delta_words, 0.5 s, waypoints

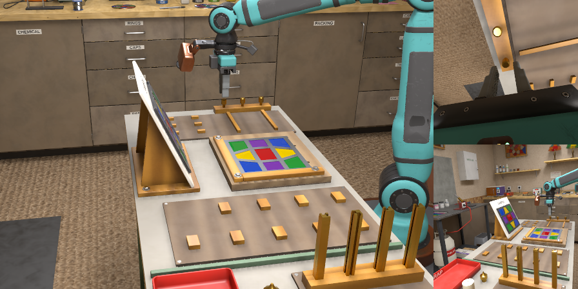R 29 520 1555, 0 100 0, 20 0 -98, 28. Camera 571, 1 41 91, 100 -1 0

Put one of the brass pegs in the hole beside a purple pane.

R right 1 down 24 near 1 tipaway 0
